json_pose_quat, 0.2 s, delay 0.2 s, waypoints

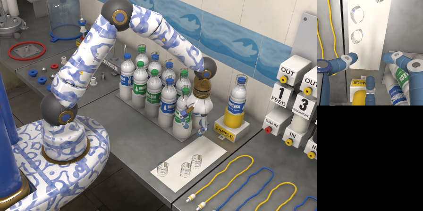R 458 -227 159, -1 1 -100, 41 91 1, 52, tips 0 -34 147, 29 17 147, -29 17 147. Base. Camera -342 -814 1027, 56 55 -62, 72 -69 4
{"arm": {"position": [0.458, -0.227, 0.159], "rotation": [0.005, -0.209, -0.978, -0.005], "gripper": 0.052, "thumb": [0.000, -0.034, 0.147], "index": [0.029, 0.017, 0.147], "middle": [-0.029, 0.017, 0.147]}, "base": [0.000, 0.000, 0.000]}

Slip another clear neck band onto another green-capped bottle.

{"arm": {"position": [0.443, -0.255, 0.116], "rotation": [0.005, -0.179, -0.984, -0.005], "thumb": [0.000, -0.035, 0.147]}}
